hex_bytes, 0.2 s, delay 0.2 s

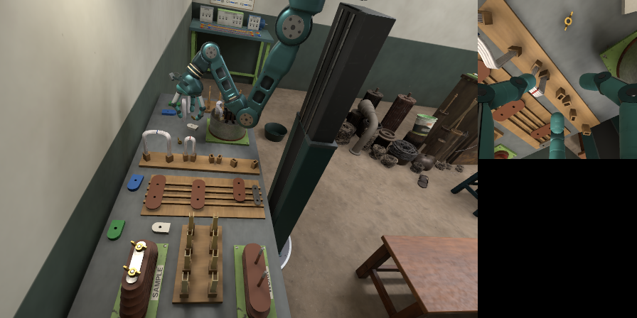R -118 493 835, 2 100 -1, 89 -1 46, 59, tips 0 -38 153, 33 19 152, -32 19 152. Base. Camera 699, 10 64 76, 99 -16 0

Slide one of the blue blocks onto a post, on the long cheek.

AB87CD7B580A8069D3997800800800800800800800800800800800800
